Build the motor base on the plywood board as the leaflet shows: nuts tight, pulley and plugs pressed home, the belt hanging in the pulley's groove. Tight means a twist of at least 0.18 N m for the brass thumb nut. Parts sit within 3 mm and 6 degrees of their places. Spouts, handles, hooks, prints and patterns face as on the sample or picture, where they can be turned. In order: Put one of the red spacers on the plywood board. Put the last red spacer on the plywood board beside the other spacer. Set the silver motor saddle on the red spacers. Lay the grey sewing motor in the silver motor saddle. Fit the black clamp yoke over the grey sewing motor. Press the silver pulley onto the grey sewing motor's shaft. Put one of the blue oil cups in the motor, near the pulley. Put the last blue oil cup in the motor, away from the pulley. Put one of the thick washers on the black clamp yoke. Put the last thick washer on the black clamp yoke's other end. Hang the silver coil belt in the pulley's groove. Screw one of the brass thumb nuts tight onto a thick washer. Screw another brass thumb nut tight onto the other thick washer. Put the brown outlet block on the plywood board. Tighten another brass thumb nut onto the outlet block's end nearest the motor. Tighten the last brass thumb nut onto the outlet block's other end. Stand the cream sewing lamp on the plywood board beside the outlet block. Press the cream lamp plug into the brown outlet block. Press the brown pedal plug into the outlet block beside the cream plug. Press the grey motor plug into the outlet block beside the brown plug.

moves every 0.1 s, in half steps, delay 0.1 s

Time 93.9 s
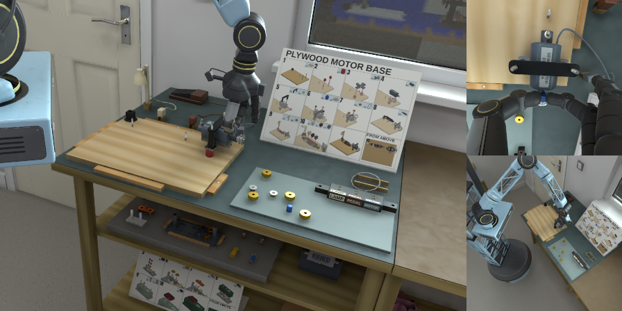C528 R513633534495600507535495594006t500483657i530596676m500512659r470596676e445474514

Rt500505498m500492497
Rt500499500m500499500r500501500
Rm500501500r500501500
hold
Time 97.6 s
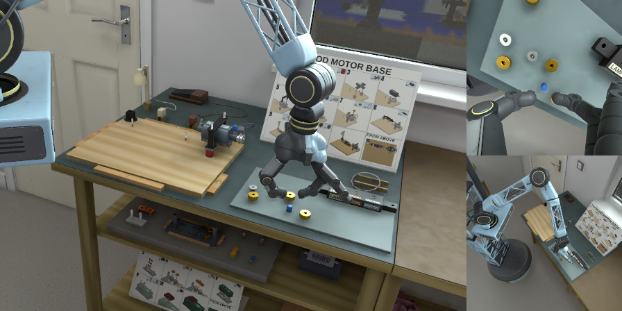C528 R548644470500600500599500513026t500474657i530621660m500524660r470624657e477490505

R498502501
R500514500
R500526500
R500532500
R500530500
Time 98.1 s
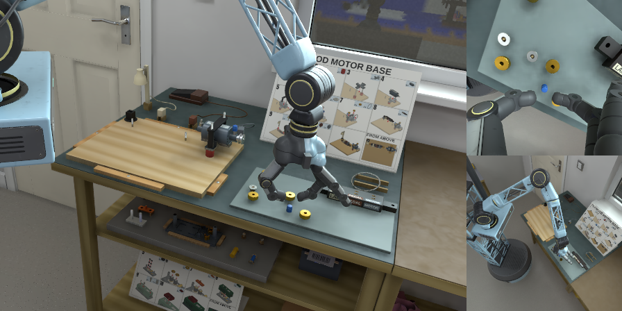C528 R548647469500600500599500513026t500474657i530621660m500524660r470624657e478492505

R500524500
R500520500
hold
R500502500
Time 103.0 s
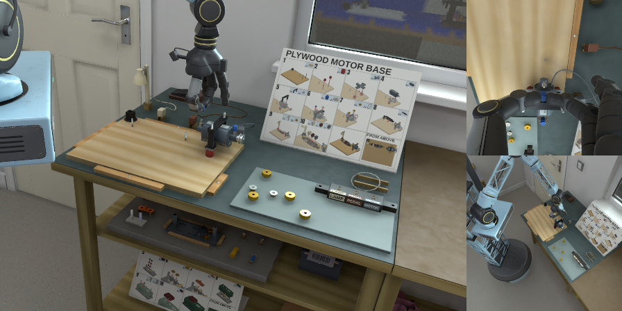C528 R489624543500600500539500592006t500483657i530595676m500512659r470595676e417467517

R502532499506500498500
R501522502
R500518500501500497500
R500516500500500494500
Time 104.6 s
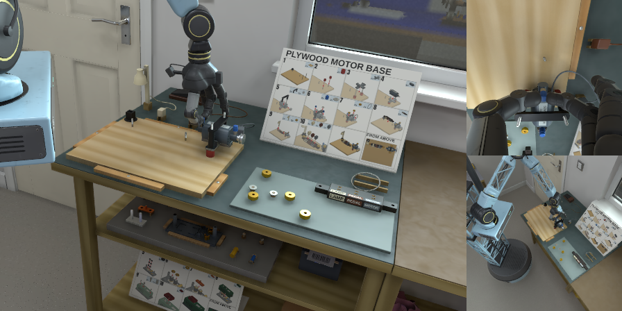C528 R490633543508600502538495592006t500483657i530595676m500512659r470595676e416472521

hold
R498498501
hold
Rt500513493m500478486
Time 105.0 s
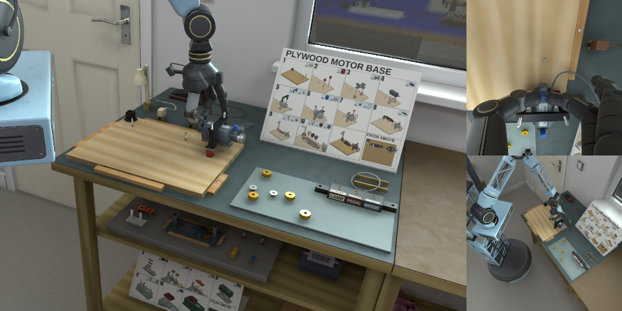C528 R489633543507600503538495592006t500483657i530595676m500512659r470595676e418471520

Rt500504498m500492496
Rt500499500m500499500
Rm500501500
Rt500499500
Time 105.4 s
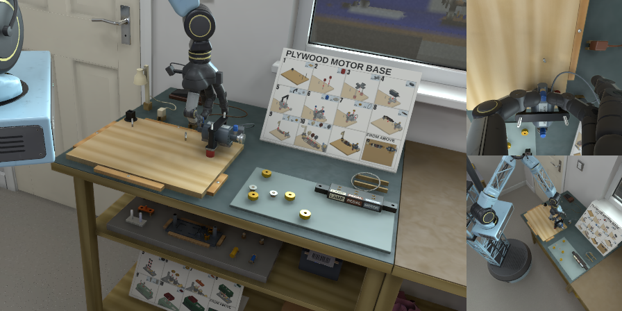C528 R489632543507600503538495592009t500481657i530595676m500513660r470595676e418471520

Rm500500499
Rt500497499m500502499
Rt500493500i500510495m500508499r500510495
Rt500490500i500517491m500511500r500519489
Rt500495501i500517490m500507501r500520488
Rt500499501i500516489r500518488
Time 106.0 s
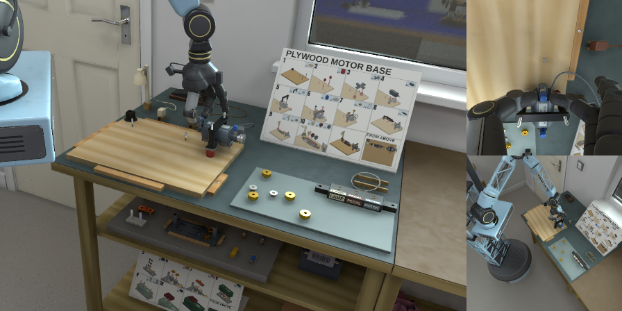C528 R489632543507600503538495592022t500475657i530604672m500521659r470604671e418471520

Ri500514490r500511492
Rt500501500i500510492r500507494
Ri500506495
hold
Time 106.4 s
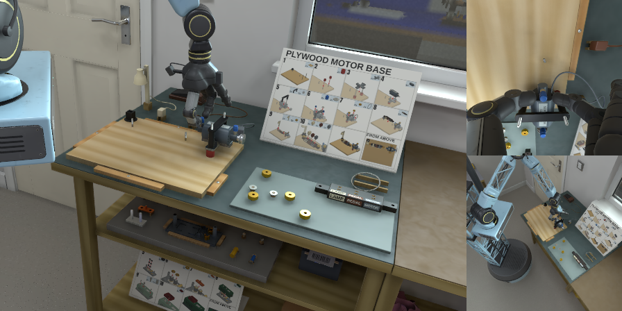C528 R489632543507600503538495592027t500474658i530622660m500524660r470622660e418471520

Rr500502499
hold
R499496498t500498500m500502500
R499480498
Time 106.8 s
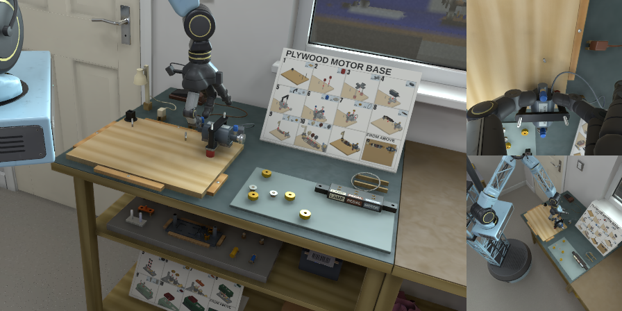C528 R489632543507600503538495592027t500474658i530624657m500524660r470625657e418471520

R501462497r500501499e487478484
R510448487498506501500r500502498e488470477
R522446469499514503500e492472475
R539474448501522502500e517486484
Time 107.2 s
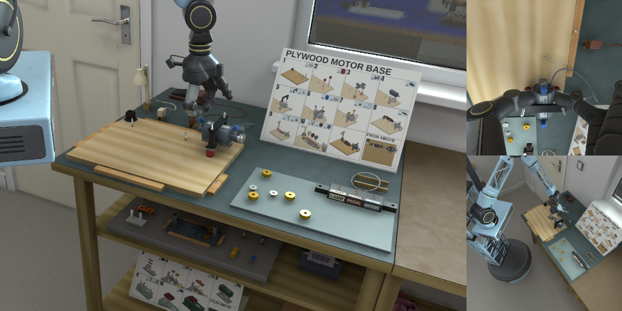C528 R490625542507600502540495592030t500472658i530624657m500526660r470623659e416466516

R550512430500530504500e545506499
R557532423500534504500e562518503
R557534423499534503500e565520502
R555532422501532502500e565520502
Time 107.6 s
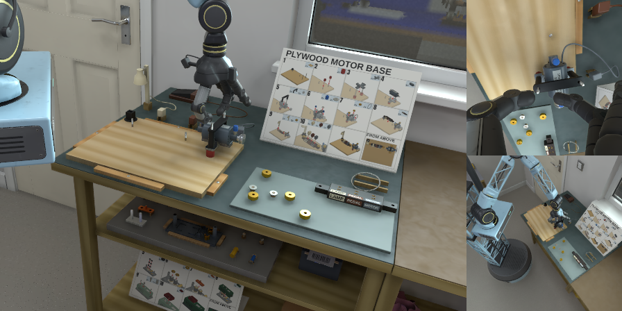C528 R500625528505600501558496581030t500472658i530624657m500526660r470623659e424466515

R555532422501532504500e567524501
R557532421500534504500e570526498
R557532421499534503500
R555532422501532502500
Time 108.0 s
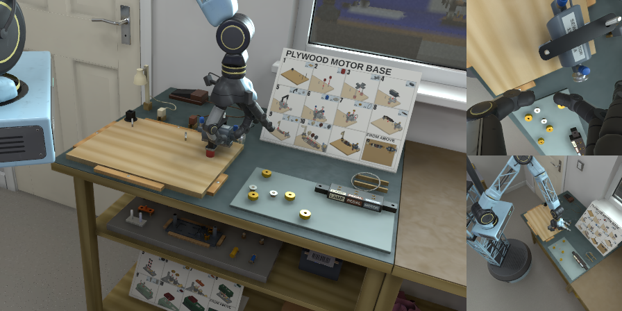C528 R511632511503600500576498564030t500472658i530624657m500526660r470623659e439471514

R553532423501532502500
R553532427501532502500
R545534436499528503500
R527536461499516503500
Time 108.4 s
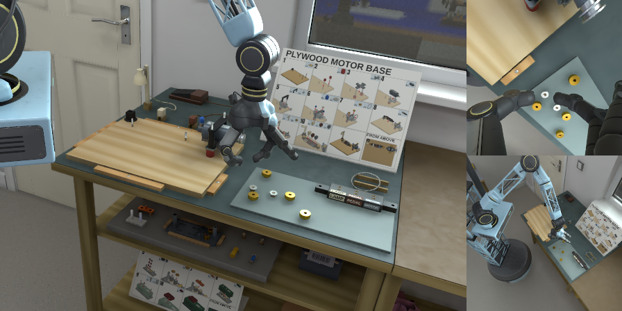C528 R523639495501600500590499544030t500472658i530624657m500526660r470623659e454478513

R509536485e533522495
R501522497e517508495
R500506500501500497500e503498497
hold
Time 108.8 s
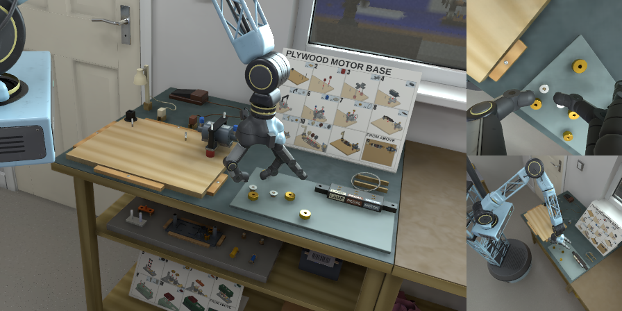C528 R527646490499600500593501537030t500472658i530624657m500526660r470623659e462484512

R500498500500500500500
hold
R500500500
R498502501
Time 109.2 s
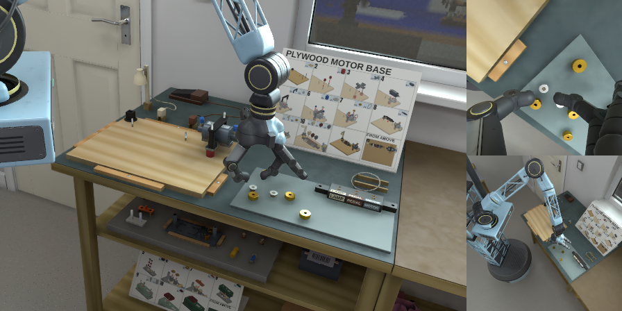C528 R527646490500600500593500537030t500472658i530624657m500526660r470623659e461484512

R498516501
R500528500
R500530500
R499522498
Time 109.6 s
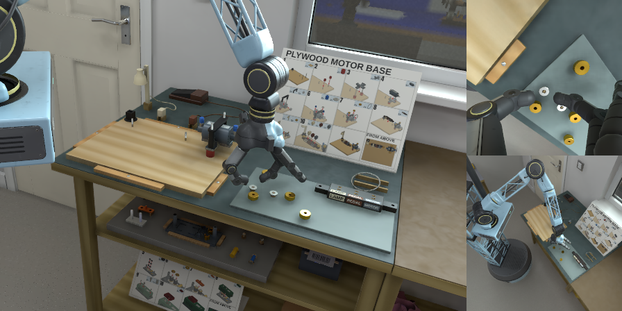C528 R526649490500600500593500537030t500472658i530624657m500526660r470623659e463486513

R499512498
hold
hold
hold
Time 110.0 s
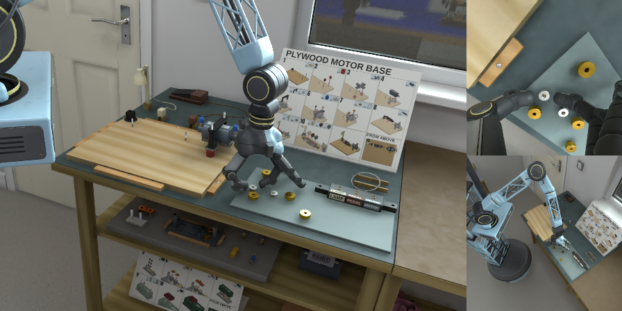C528 R526652490500600500593500537030t500472658i530624657m500526660r470623659e464488513

Rt500504501m500496500r500502498
Rt500505501m500495500
Rt500505500m500495500
Rt500504500m500495500
Rm500495500
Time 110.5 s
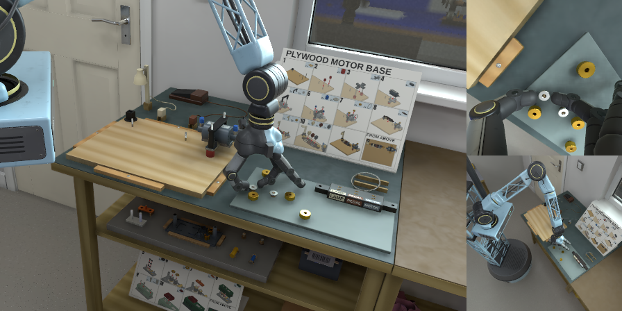C528 R526652490500600500593500537021t500477658i530624657m500521660r470622659e464488513

Rt500503500m500495500
Rt500503500m500495500
Rt500504500m500499500
Rt500500499m500498499
Rt500502498i500495504m500495497r500499500
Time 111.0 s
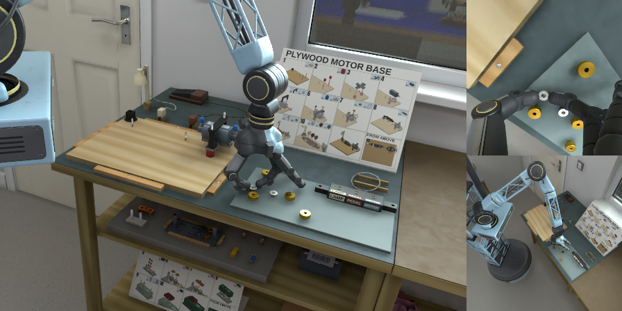C528 R526652490500600500593500537014t500479659i530624657m500517661r470622660e464488513

Ri500493506m500494497r500495504
Rt500503498i500492506m500494497r500494505
R499496498i500492506r500496503
R499486498i500492506r500498502
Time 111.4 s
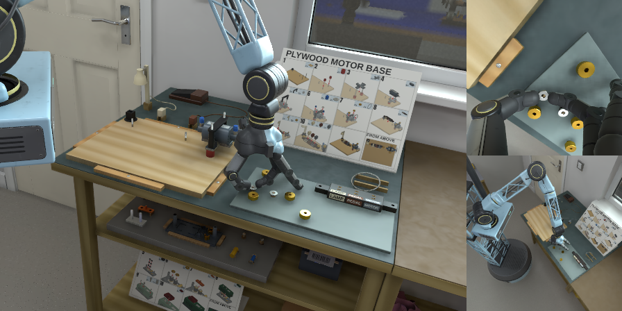C528 R526652490500600500593500537013t500480658i530618662m500516660r470615666e464488513

R500478500t500502499i500492505r500498501
R500472500i500492505m500495498
R500458500i500492505r500498501
R500438500i500492504r500495503
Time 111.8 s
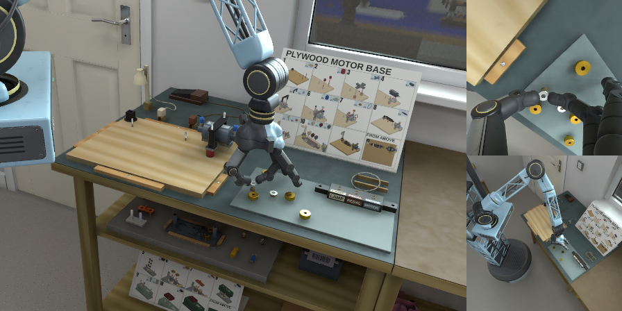C528 R526648490500600500593500537012t500480658i530608669m500516660r470611668e462485513

R500420500
R500412500i500497502r500495503e456444483
R500420500r500496502
R501440497
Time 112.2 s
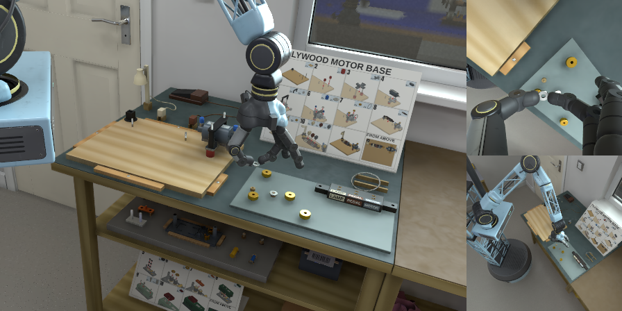C528 R526632490500600500593500537012t500480658i530600673m500515660r470606671e454475510

R500464500r500496502
hold
hold
hold
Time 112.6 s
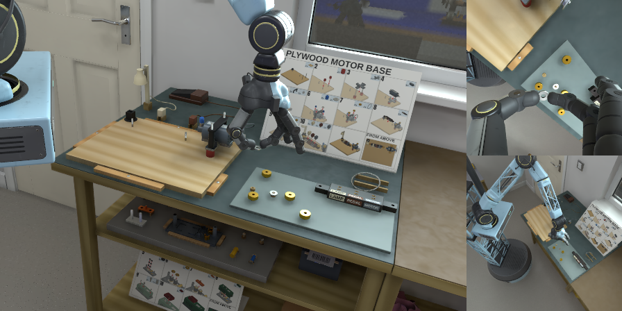C528 R526623490500600500593500537012t500480658i530600674m500515660r470602673e449470508

hold
R498498505504502494500
R494498511506504489500
R491496515509504485500
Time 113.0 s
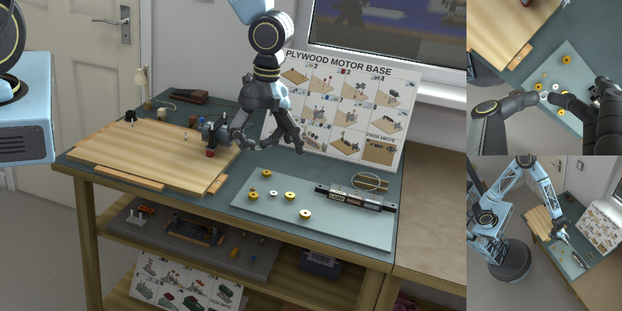C528 R526624490501600501593498537012t500480658i530600674m500515660r470601673e449469508

R492496516509504485500
R492494516510504483500
R491492521510506483500
R489490522510506481500
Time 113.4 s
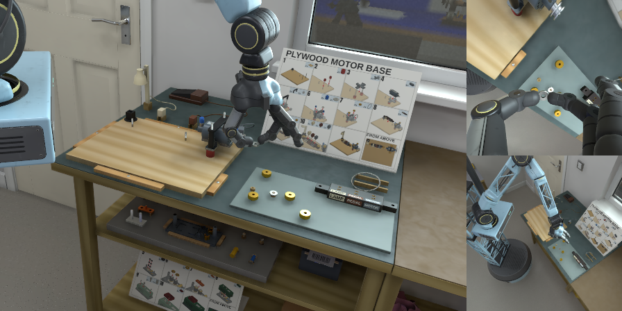C528 R525623494513599508593485533012t500480658i530600674m500515660r470601673e446463503

R490492523510506481500e505458448
R489492520508506482500
R490490517507506484500
R486492519505504485500
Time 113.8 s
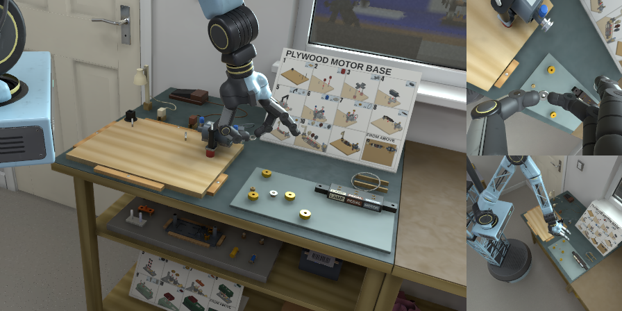C528 R523621499527595513591470527012t500480658i530600674m500515660r470601673e446455494

R489492522505504485500
R492490523504506483500e432520556
R489488526503508481500e422524557
R487486531501510480500e410528560
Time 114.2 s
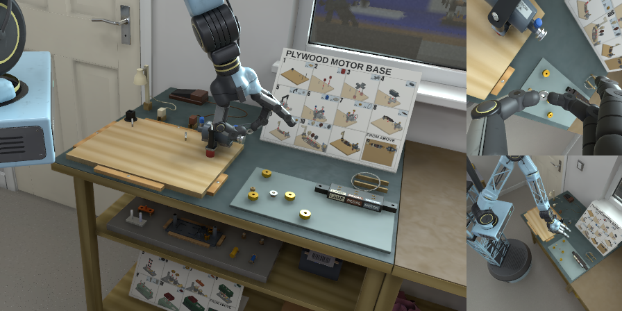C528 R521618504539591515588458522012t500480658i530600674m500515660r470601673e432457504

R486482536498510479500e402530557
R485478543495512478500e397530548
R482478546494516479500e395528540
R479478554490518485500e406522529
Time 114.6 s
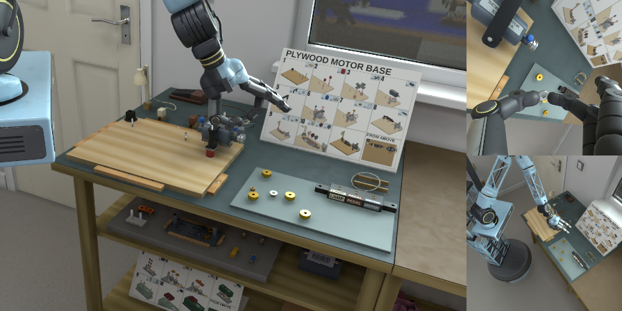C528 R519615510552585510583447517012t500480658i530600674m500515660r470601673e417461512

R478480558486518493500
R480482558487518499500
R483488554488518507500
R485492554489518515500
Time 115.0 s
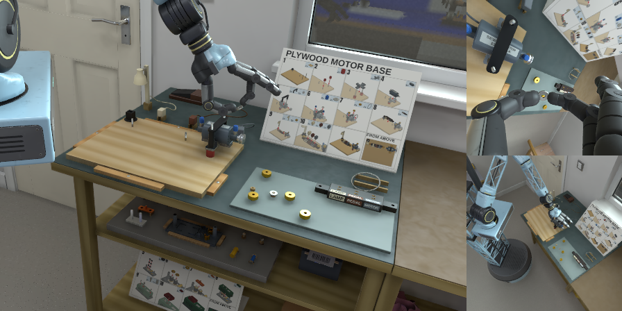C528 R514611522557582496582443511012t500480658i530600674m500515660r470601673e404462514

R489498552492516523500
R489504548498514527500e587482469
R490510545503512529500e579492477
R489516541506510530500e582498478
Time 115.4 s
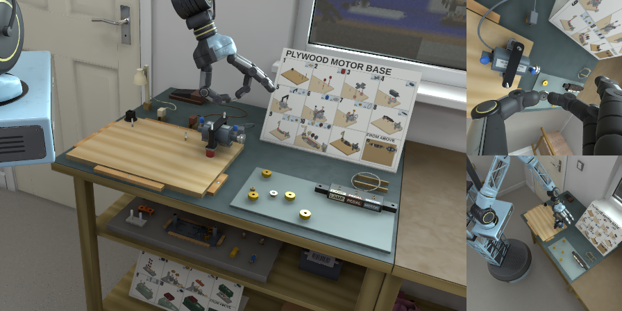C528 R511610533544588485590456503012t500480658i530600674m500515660r470601673e419457508

R493518535508510531500e586500474
R495520530512510530500e588502471
R496520527513508527500e583504471
R497520525513506523500e575506472
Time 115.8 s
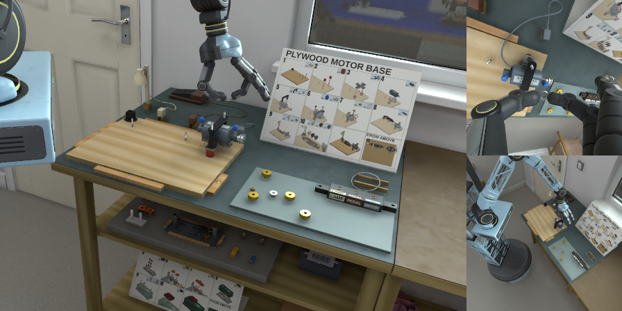C528 R507615542521597488597478493012t500480658i530600674m500515660r470601673e439458502

R497520520513506521500
R498518516512506519500
R499516513511504517500
R499514513512504514500
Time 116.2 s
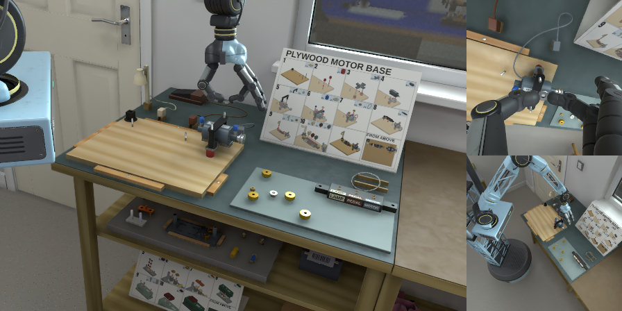C528 R506618546508599494599491488012t500480658i530600674m500515660r470601673e448460499

R499510509509504511500
hold
R500502500
hold
